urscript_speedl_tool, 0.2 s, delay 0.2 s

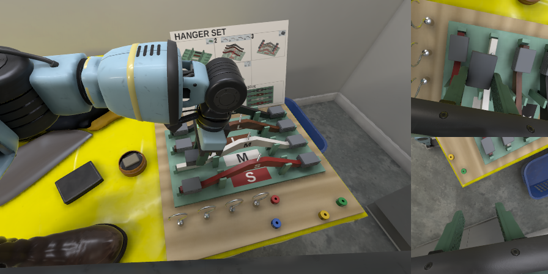R 412 174 237, 0 100 -1, -3 1 100, 48. L -16 396 253, -22 97 -4, -18 0 98, 35. Base. Head -2 52. Camera 533, 0 79 61, 100 0 0

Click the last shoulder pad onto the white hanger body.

speedl(in_tool([0.000, 0.000, 0.000, 0.00, 0.00, 0.00]), a=5) # right
rq_move(144) # right
speedl(in_tool([-0.014, 0.012, 0.053, 0.02, 0.00, -0.03]), a=5) # left
rq_move(195) # left
set_base([0.000, 0.000, 0.00])
set_head([0.00, 0.00])
